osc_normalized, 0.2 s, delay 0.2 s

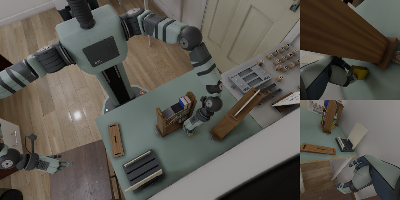R 442 -362 141, -18 25 -95, 81 58 0, 38, tips 13 5 105, 13 74 105, 5 37 62, -8 34 56. L 581 211 50, 26 -5 -97, 20 98 0, 3, tips 13 -29 104, 13 -53 105, 5 -37 61, -8 -34 54. Base. Camera 744 -22 891, -44 15 -89, 47 88 -9

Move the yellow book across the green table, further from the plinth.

[0.000, 0.000, 0.000, 0.000, 0.000, 0.000, 0.06, 0.000, 0.000, 0.000, 0.000, 0.000, 0.000, 0.000, 0.000, 0.000, 0.000, 0.000, 0.000, 0.003, 0.001, 0.059, 0.000, 0.000, 0.000, 1.00, 0.000, 0.000, 0.000, 0.000, 0.000, 0.000, 0.000, 0.000, -0.009, 0.000, 0.000, -0.010, 0.000, 0.000, 0.000]
